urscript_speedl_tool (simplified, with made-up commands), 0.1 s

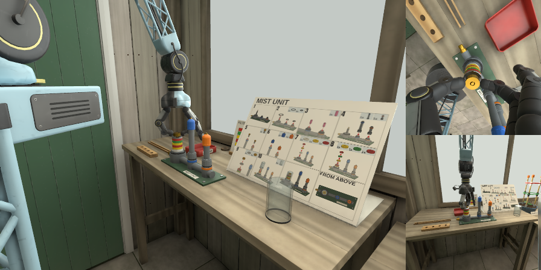R -105 195 845, 0 100 -1, 100 0 6, 28, tips 0 -28 158, 30 95 176, 0 23 160, -30 98 175. Camera 312, 0 23 97, 100 1 0

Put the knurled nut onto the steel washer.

speedl(in_tool([0.002, -0.004, -0.005, 0.06, 0.00, -2.18]), a=5)
rq_move(188)
set_thumb([0.000, -0.013, 0.000])
set_index([0.000, 0.102, -0.051])
set_middle([0.000, 0.014, 0.001])
set_ring([0.000, 0.112, -0.071])
